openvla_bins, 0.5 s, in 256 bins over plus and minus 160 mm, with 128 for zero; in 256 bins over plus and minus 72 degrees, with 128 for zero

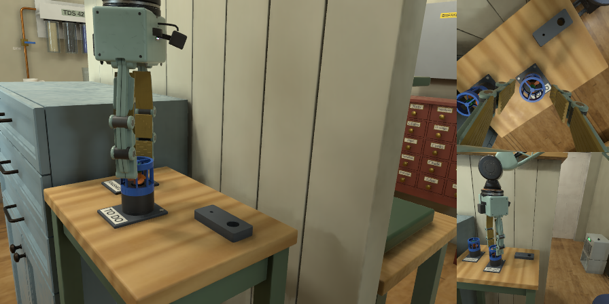R -163 9 612, -4 97 25, -7 25 -97, 84. Camera 276, 4 -97 -25

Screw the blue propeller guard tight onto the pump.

129 115 125 128 128 128 121
